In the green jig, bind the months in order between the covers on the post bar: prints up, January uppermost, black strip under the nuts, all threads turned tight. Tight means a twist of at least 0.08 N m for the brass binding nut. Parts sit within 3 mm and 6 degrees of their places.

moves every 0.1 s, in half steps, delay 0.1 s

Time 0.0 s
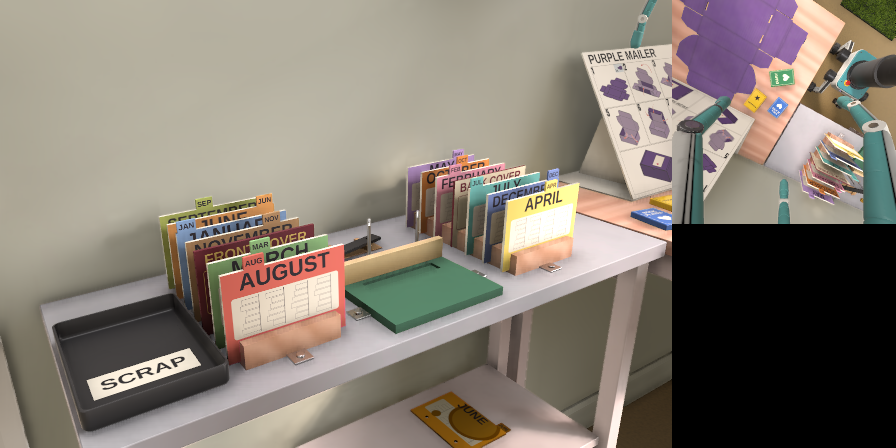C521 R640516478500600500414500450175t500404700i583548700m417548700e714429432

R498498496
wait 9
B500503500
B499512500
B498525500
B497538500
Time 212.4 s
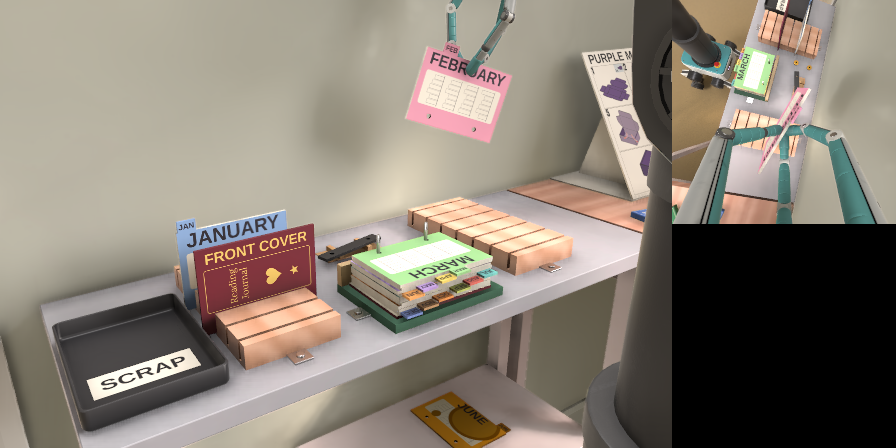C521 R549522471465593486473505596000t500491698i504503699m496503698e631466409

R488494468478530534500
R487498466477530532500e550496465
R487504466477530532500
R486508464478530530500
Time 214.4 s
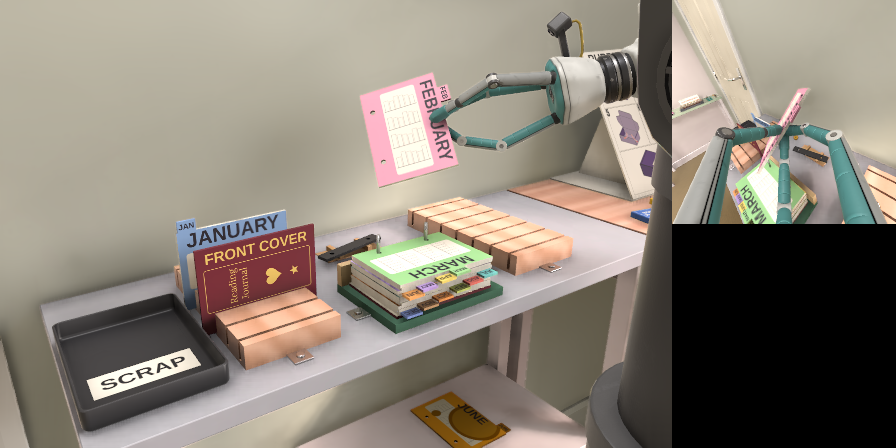C521 R534537442404523514527569567000t500491698i504503699m496503698e658480369

R490544452476534524500
R490542452476534524500e468582379
R490542452476536524500e457580370
R491540451476536524500e450572369
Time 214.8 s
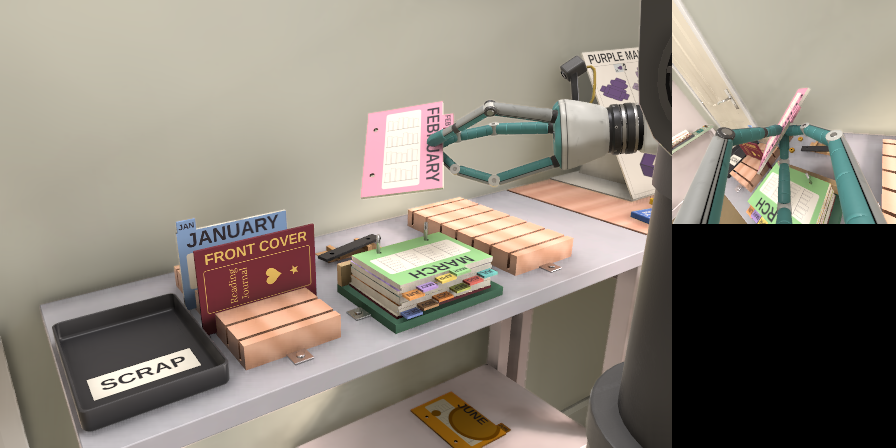C521 R533544436406512531527582551000t500491698i504503699m496503698e654494351

R494540452477536521500e445562371
R494538452477536521500e437556368
R492538453477538521500e424552365
R492536453475538522500e418542366
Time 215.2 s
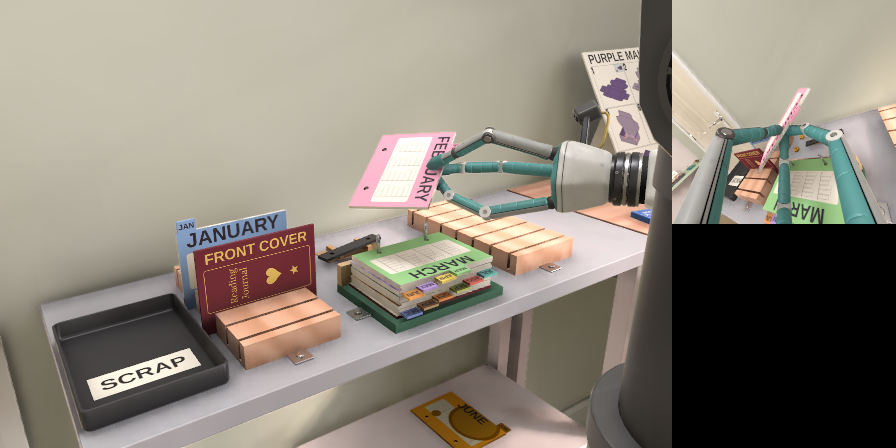C521 R532551429413506549524591533000t500491698i504503699m496503698e645505330

R494534452476538520500
R495532454476538520500
R495532454476538520500
R496530456476538520500
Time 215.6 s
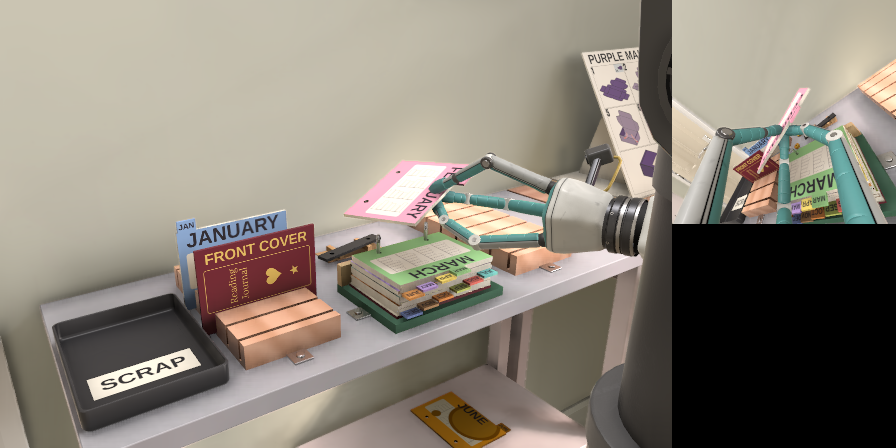C521 R532557423425504566518597515000t500491698i504503699m496503698e632511308

R497526455477538517500e392500386
R497522460479536516500e394494396
R499516468483530512500e405490415
R498512477489522509500e434490446
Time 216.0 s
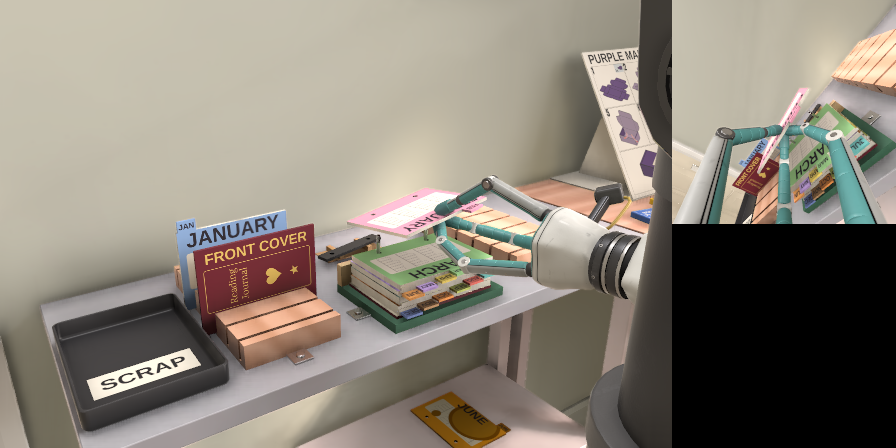C521 R532562417440506580509600498000t500491698i504503699m496503698e614511289

Re465494472
hold
hold
hold
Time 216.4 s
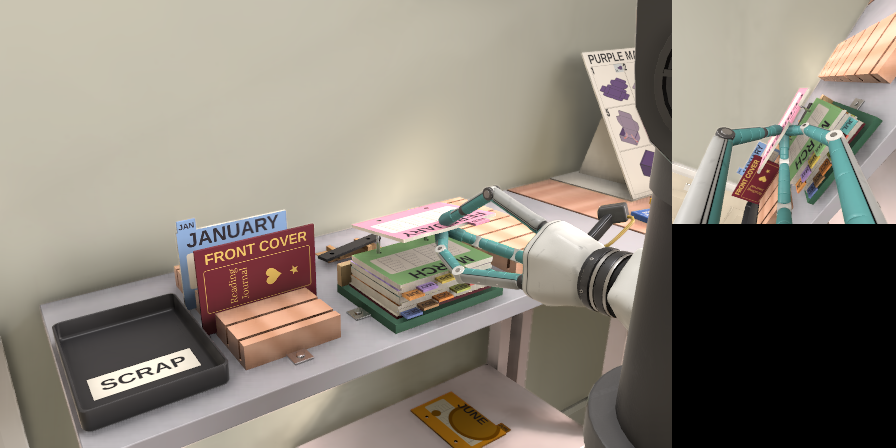C521 R533564414448508585504600493000t500491698i504503699m496503698e605510282

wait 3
R496498502
R496500502
hold
hold
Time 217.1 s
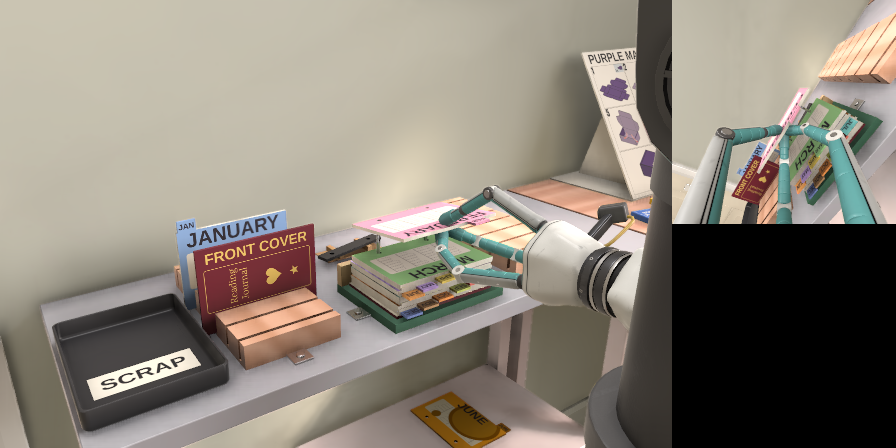C521 R533564414448508585504600493000t500491698i504503699m496503698e605510282

hold
R497504499
R496510500503502501500
R496516500503504503500
R496520500503504503500
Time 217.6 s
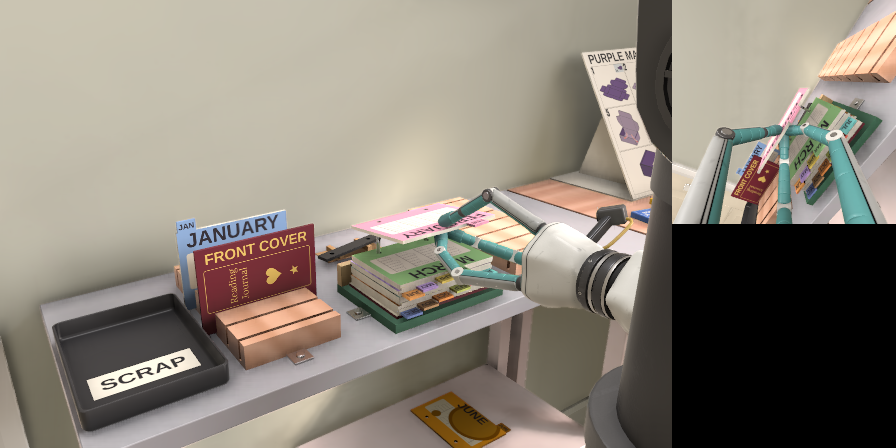C521 R533565414448508585504600493000t500491698i504503699m496503698e604511282

R497522499503504501500
R497522499
R498518501494502496500
R496514502488500492500
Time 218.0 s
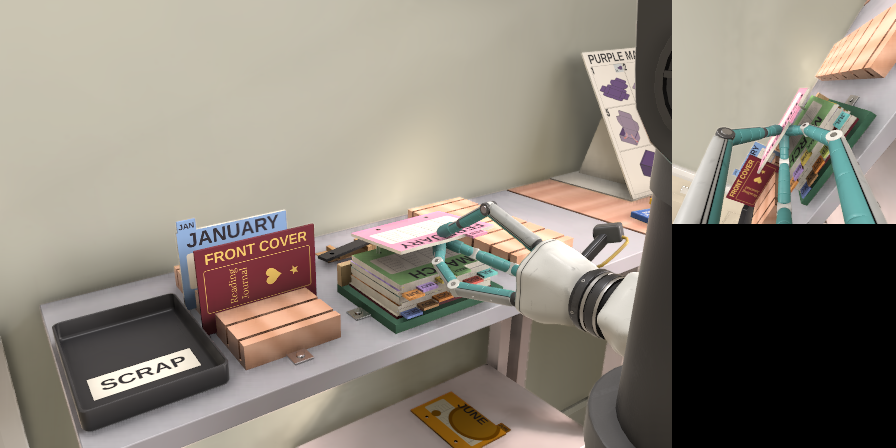C521 R532568414450506586503600495000t500491698i504503699m496503698e598512282

R498508501482500488500
R498504501479500487500
R497500499484500489500
R497500499490500493500
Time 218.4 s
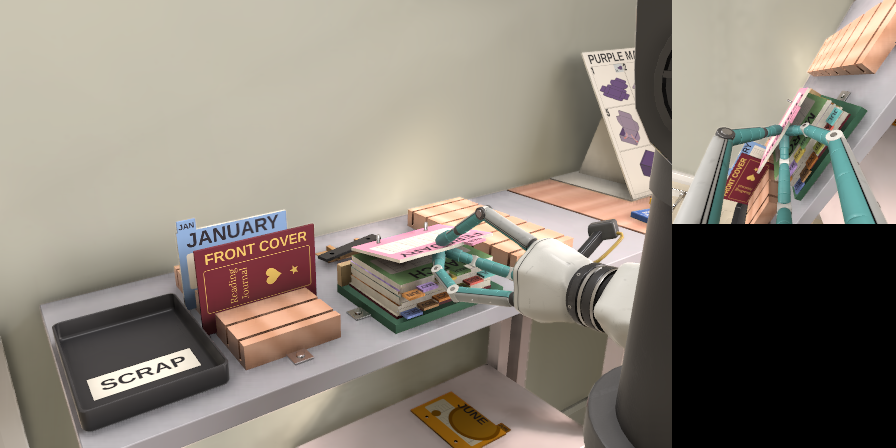C521 R532571415451516586508599486000t500491698i504503699m496503698e605511284

hold
R497498499
hold
hold
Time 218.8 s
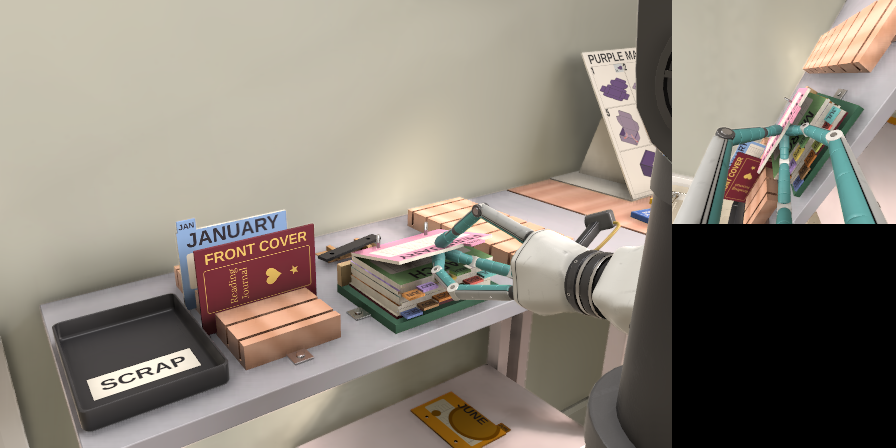C521 R532571415451521585510598482000t500491698i504503699m496503698e610511286

Rt500509497i488493495m511493495
Rt500501500i500500501m500500501
Rt500499500i501500500m499500500
Rt500499500i501500500m499500500
Rt500498499i501500499m498500499
Rt500498499i502501499m498501499
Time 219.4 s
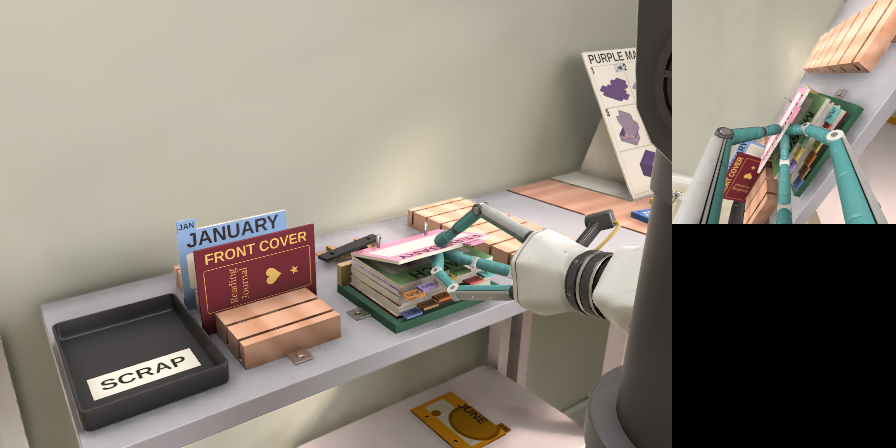C521 R532571415451521585510598482004t500489699i506504699m495504699e610511286

Rt500497499i502501499m497501499
Rt500499500i502501500m498501500
Rt500501500
Rt500503500
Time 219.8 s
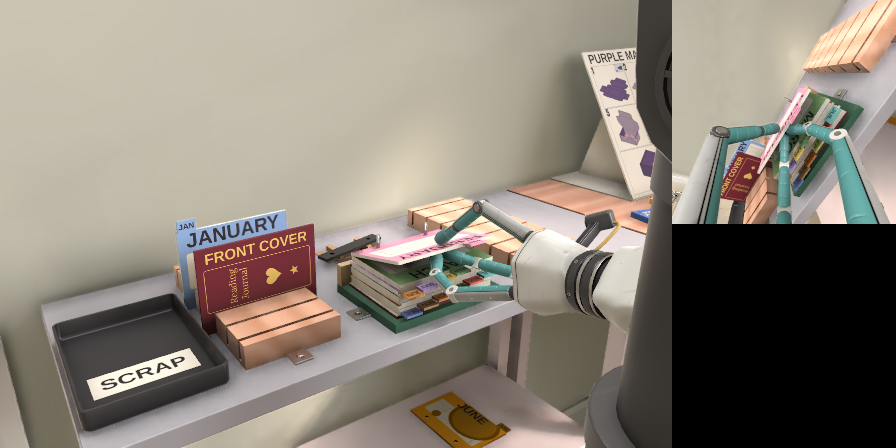C521 R532571415451520585510598482009t500486698i508505698m492505698e610511286

R500498496
R505498491
R511500480
R518500468
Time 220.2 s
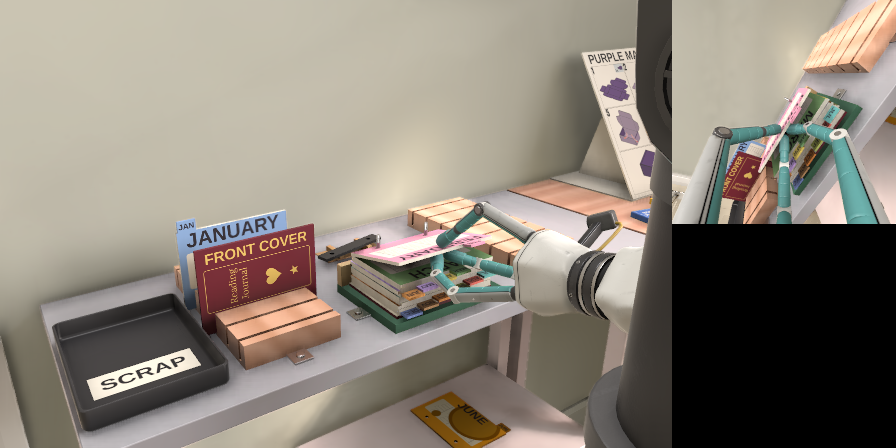C521 R533571414451521585510598482008t500489698i508505699m492505698e610511285

R523496459
R524486456502498499500
R517478464505490498500t500499501i503502500m497502500
R507472477509482496500t500498502i504502501m496502501
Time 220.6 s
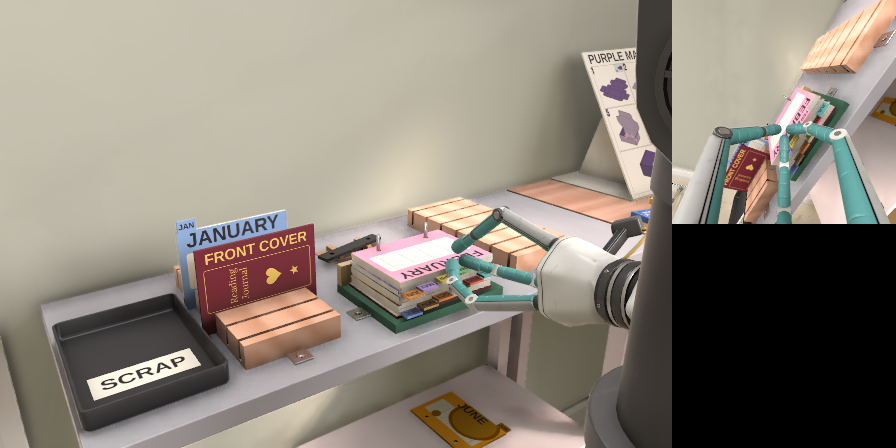C521 R536570407451520585511598483008t500489698i508505699m492505698e610507280

R495474494513472494500t500497502
R484476507517464494500
R476482515520460491500t500499500i501500500m499500500
R473484519522458490500
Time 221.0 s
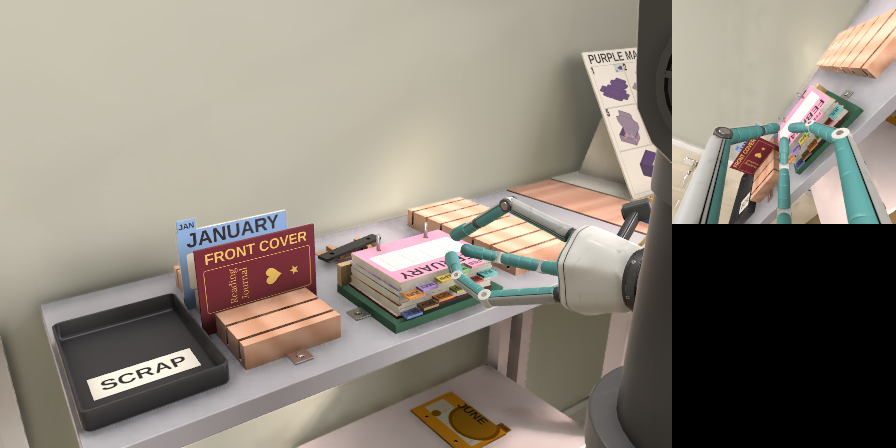C521 R535566406438516577516598492015t500486700i512507700m488507699e620505283

R471484519522456490500t500497500i503501500m497501500
R470482520521456488500m498501500
R470482520523456488500
R469482523524458485500
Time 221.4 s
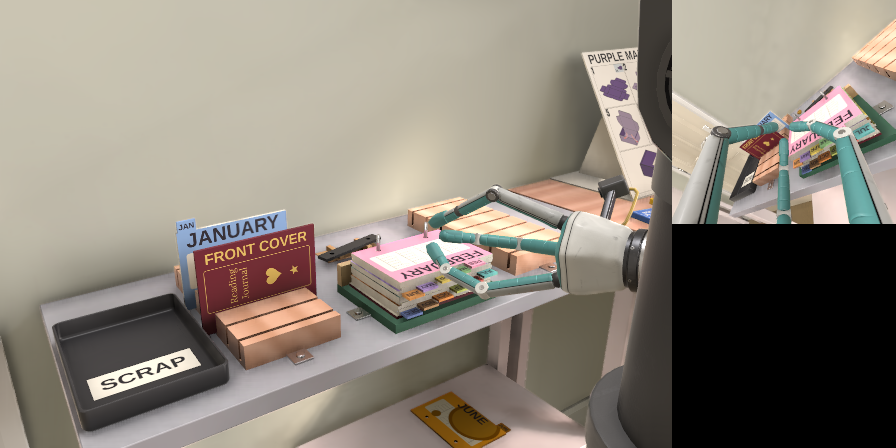C521 R529563408422511561522597510021t500483700i515508700m486508699e632507299

R468482521524458485500
R466480522524460485500e546490622
R466480522524458485500e540486624
R464480523524460485500e532484626
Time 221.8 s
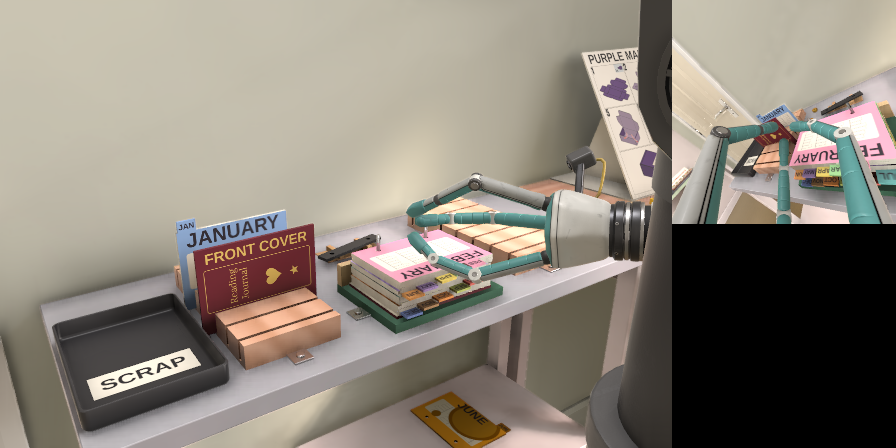C521 R523560410410511542525592529021t500483700i515508700m486508699e641507318

R461480522523460483500e525482625
R460478522525460482500
R460478522524460480500
R460478522526460480500
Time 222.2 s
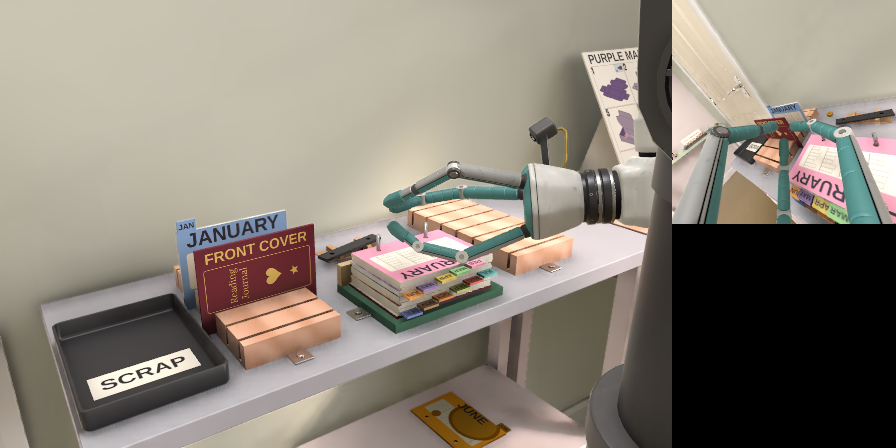C521 R517557413404515522525585547021t500483700i515508700m486508699e646504338

R459478521526462480500
R459478521526462480500
R456478520524462480500
R456478520526462480500
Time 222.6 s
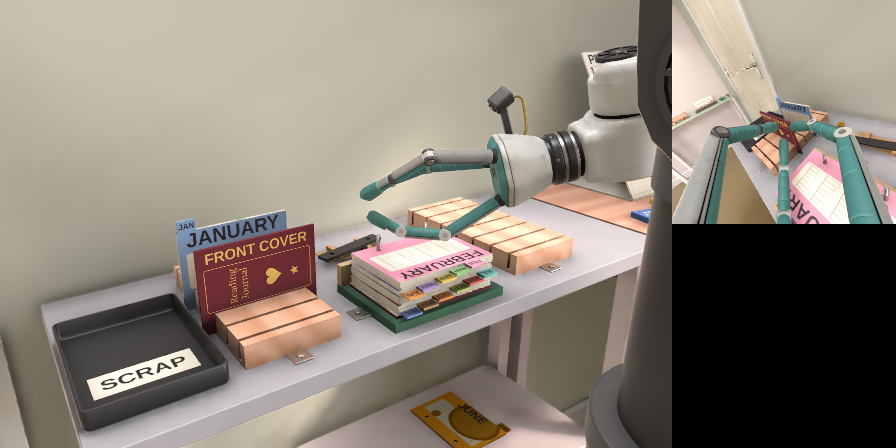C521 R510554416403525504521574564021t500483700i515508700m486508699e646499359

R456480520525462478500
R455480518527464477500
R455480518527464477500
R453482517527466477500
